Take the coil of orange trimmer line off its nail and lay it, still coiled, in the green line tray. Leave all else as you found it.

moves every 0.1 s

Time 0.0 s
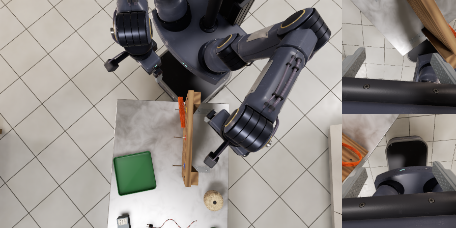C583 R478677311500600500433500574110e472635387 L535669257500600500433500574110e579634317

R500499502500500500493 L500499502
R502504500501502497500
R506511497502505492484
R509518494502507488500
R511522493503509485475
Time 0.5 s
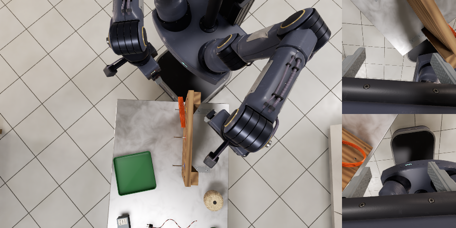C583 R481683309513599502439506579088e471636386 L535669257500600500433500574110e579634317

R512523492504509484500
R512522491504509484490
R513523491503510484500
R512523491503510484491
R512523491504510483500
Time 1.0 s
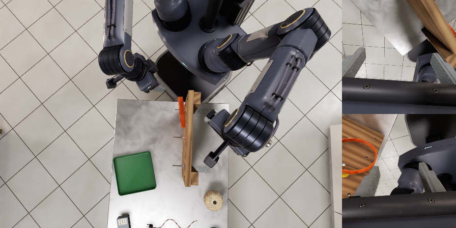C583 R487695304541591505457515589065e465640380 L535669257500600500433500574110e579634317

R512522491504510483490
R512522491503510484500
R511521490503510484491
R511522490504510483500
R511521489504510483494
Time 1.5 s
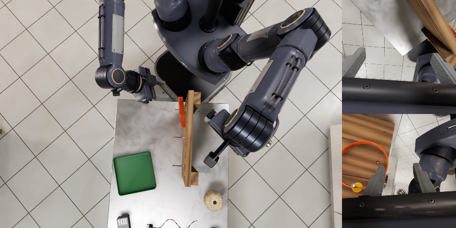C583 R493707298567574501479518596041e458646375 L535669257500600500433500574110e579634317

R510519491503509485500
R508516493502507488500
R505510496501505492500
hold
hold
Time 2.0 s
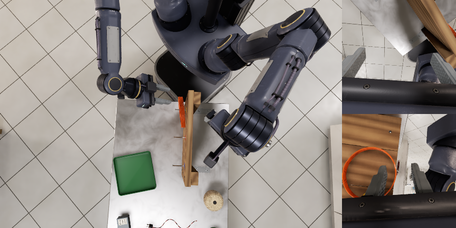C583 R496713294577563496491518598040e453651371 L535669257500600500433500574110e579634317

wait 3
R501499502
hold
hold
R500499502
hold
R501500501500500500495
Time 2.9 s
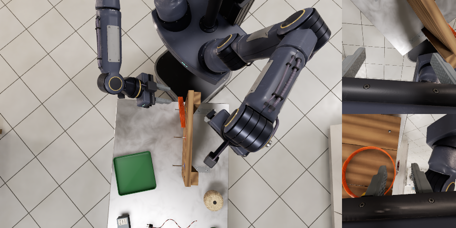C583 R496713295577563496491518598040e453650372 L535669257500600500433500574110e579634317

R508502500
R517503500500500500490
R523505500
R523505500500500500490
R518504500
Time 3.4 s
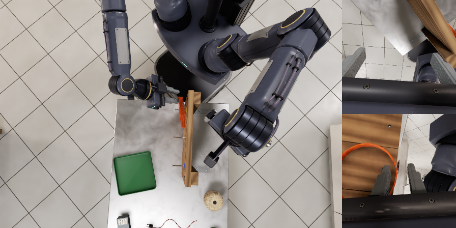C583 R506715294577563496490517598028e456650370 L535669257500600500433500574110e579634317

R511502501
R505501501
hold
hold
R500499502500500500472
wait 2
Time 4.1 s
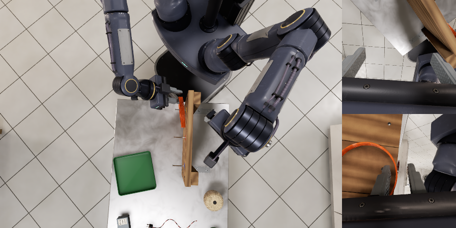C583 R508716294577563496491517598028e457650369 L535669257500600500433500574110e579634317

hold
hold
hold
hold
hold
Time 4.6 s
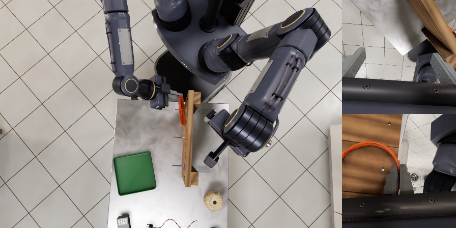C583 R508716294577563496491517598002e457650369 L535669257500600500433500574110e579634317

R500492501
R496486502
R482485503
R466488501
R458494491
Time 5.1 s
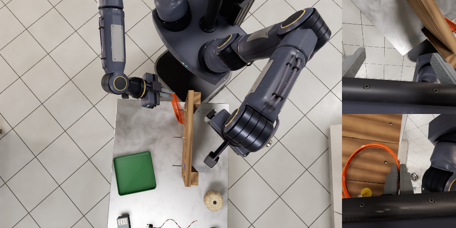C583 R498710294577563496491517598002e455650371 L535669257500600500433500574110e579634317

R458499479499500500500
R462503466497500502500
R466503457494500504500
R471504454491500507500
R472504454487501510500
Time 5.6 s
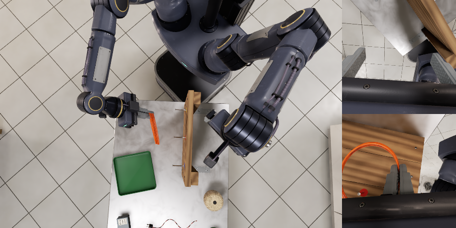C583 R479712273573568490489526596002e452663358 L535669257500600500433500574110e579634317

R474504456484501511500
R478503461484501512500
R481503464484502512500
R484502468484502512500
R484502470483501512500
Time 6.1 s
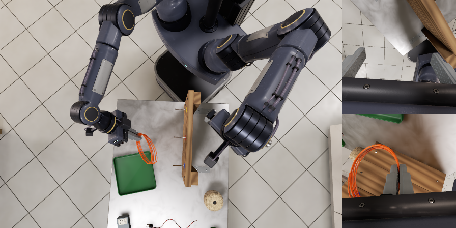C583 R468714254557576469483548586002e456672348 L535669257500600500433500574110e579634317

R486501472483501512500
R487500473483501512500
R488500475483501512500
R488500476484501512500
R489499477484501512500
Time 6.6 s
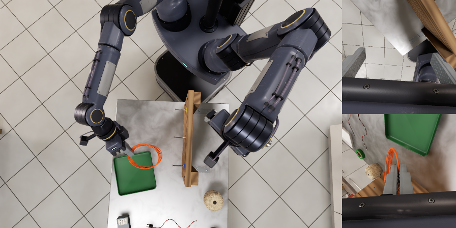C583 R461714240540574446471566569002e457672348 L535669257500600500433500574110e579634317

R490499478484501512500
R490498480484501511500
R491498480484501511500
R491498481484502512500
R492498481484502512500
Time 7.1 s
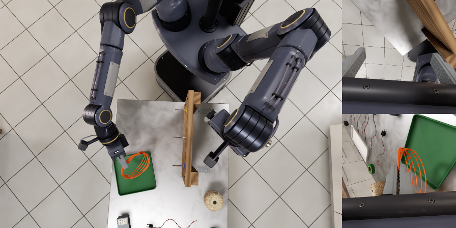C583 R456714229524563426457575550002e457670349 L535669257500600500433500574110e579634317

R493497483484501511500
R493498485485501511500
R493498487487501509500
R496498493492500505500
R498499499497500502500
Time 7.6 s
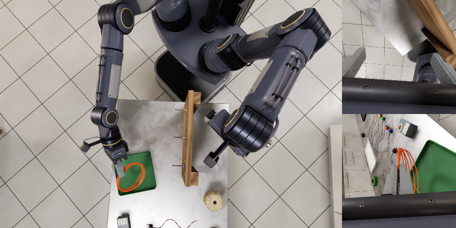C583 R453714222515549414446577534002e455672349 L535669257500600500433500574110e579634317

hold
R501498501
hold
hold
hold
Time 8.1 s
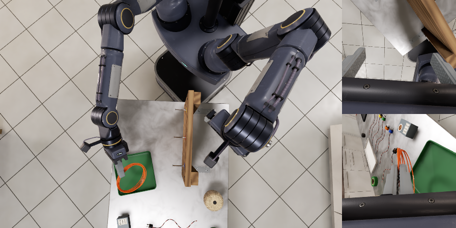C583 R453714222515549414446577535002e455672349 L535669257500600500433500574110e579634317

hold
hold
hold
R500500502
R502507501502500503500
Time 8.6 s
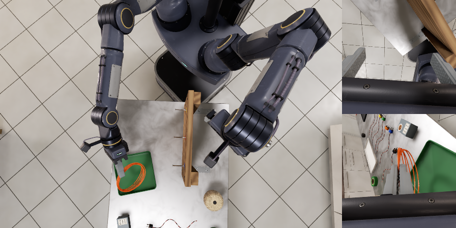C583 R453714222515549414446576535002e455672349 L535669257500600500433500574110e579634317

R504516499504500507500
R504526500507500511500
R499533503509500514500
R492535507509501515500
R487534510509501514500
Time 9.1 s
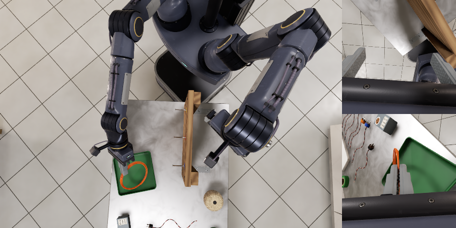C583 R452730222502563422431557544002e463674344 L535669257500600500433500574110e579634317

R487532511508500513500
R489529509507500512500
R493527506506500510500
R495524504506500508500
R496518504504500507500
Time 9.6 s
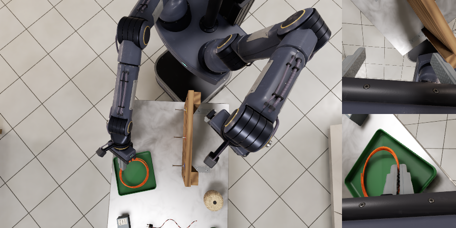C583 R448744225490571430422538550002e468677340 L535669257500600500433500574110e579634317

R498512503503500505500
R499506503
R499502502
hold
hold
R500499501500500500511
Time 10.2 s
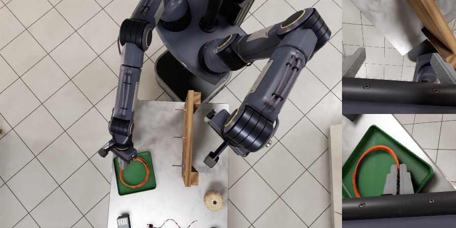C583 R447747226488572432421535551002e470679339 L535669257500600500433500574110e579634317

hold
hold
hold
R500498502
R498493503
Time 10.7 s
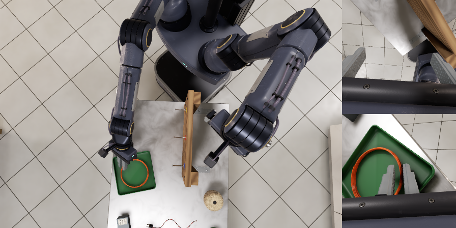C583 R447747226488572432421534551013e470679339 L535669257500600500433500574110e579634317

R497485504500500500508
R497475508
R500465512500500500517
R503460516
R507460517500500500510
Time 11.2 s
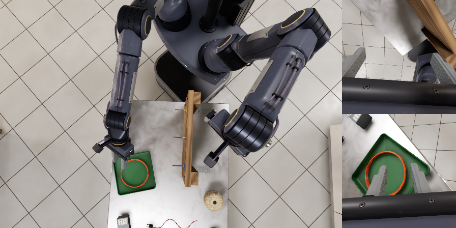C583 R447731231488572432421534551044e470669344 L535669257500600500433500574110e579634317

R507468514
R505477510
R502488506
hold
hold
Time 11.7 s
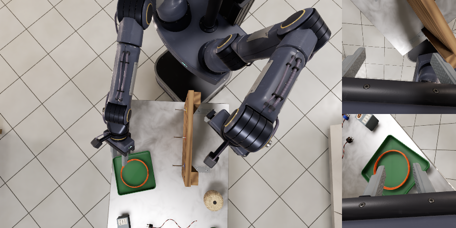C583 R449724234488572432421534551045e471662349 L535669257500600500433500574110e579634317

hold
hold
hold
hold
hold
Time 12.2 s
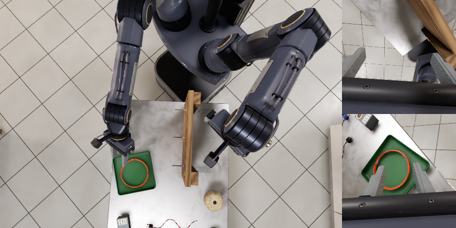C583 R449724234488572432421534551045e471662349 L535669257500600500433500574110e579634317

hold
hold
hold
hold
hold
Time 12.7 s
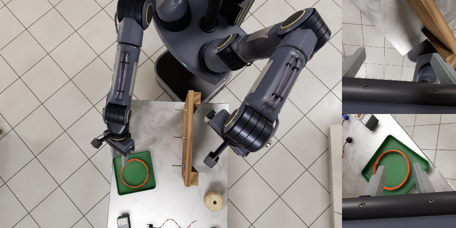C583 R449724234488572432421534551045e471662349 L535669257500600500433500574110e579634317

done
